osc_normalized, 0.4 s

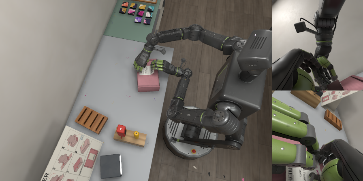R 556 -54 940, 4 2 -100, 22 98 3, 31, tips 15 24 124, 21 70 125, 5 70 126, -13 71 122, -27 73 109. L 483 -82 982, 89 16 -42, -40 -13 -91, 46, tips 14 -16 125, 21 -77 125, 4 -77 126, -13 -77 121, -27 -79 109. Base. Camera 311 582 2025, 18 -39 -90, -91 -40 -1

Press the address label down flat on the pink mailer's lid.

[0.000, 0.000, 0.000, 0.000, 0.000, 0.000, 0.34, 0.000, 0.000, 0.000, 0.000, 0.000, 0.000, 0.000, 0.000, 0.000, 0.000, 0.000, 0.000, 0.000, 0.000, 0.000, -0.041, -0.016, -0.008, 0.000, 0.000, 0.000, 0.05, 0.000, 0.000, 0.000, 0.000, 0.000, 0.000, 0.000, 0.000, 0.000, 0.000, 0.000, 0.000, 0.000, 0.000, 0.000, 0.000, 0.000, 0.000]
